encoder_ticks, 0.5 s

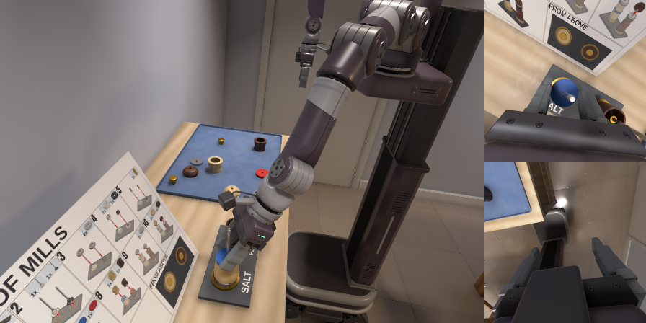R joints 7 11 46 126 -8 -2 1, 265 -211 1064, 0 0 -100, 0 -100 0, 94. L joints 61 82 9 52 58 22 88, 412 667 932, 47 17 -87, 35 -94 0, 47. Torso joints 920. Base. Camera 347 1103 1431, 9 -85 -52, -98 -16 8
2127,2169,2567,3478,1954,2027,2063,94,2738,2986,2155,2639,2705,2302,3049,47,920,0,0,2048

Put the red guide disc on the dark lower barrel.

2128,2168,2568,3478,1953,2026,2062,94,2747,2932,2205,2668,2757,2294,2984,58,920,0,0,2048
